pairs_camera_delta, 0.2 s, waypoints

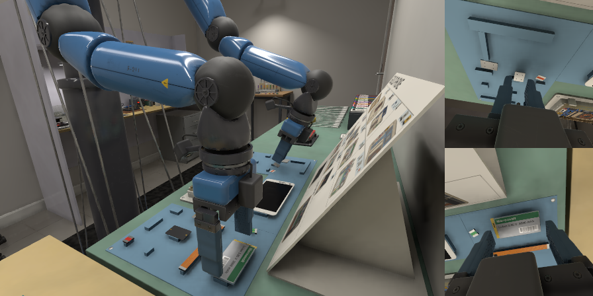R 10 142 356, 4 95 30, -51 28 -82, 84. L 170 24 712, -29 81 51, -53 30 -79, 23. Base. Camera 282, -4 -95 -30

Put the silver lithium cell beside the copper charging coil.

R: position x=+2 y=+13 z=+4 rotation rx=+0.0 ry=-0.5 rz=-0.1 | L: position x=+0 y=+0 z=+0 | base forward=+0 left=+0 turn_left=+0.0
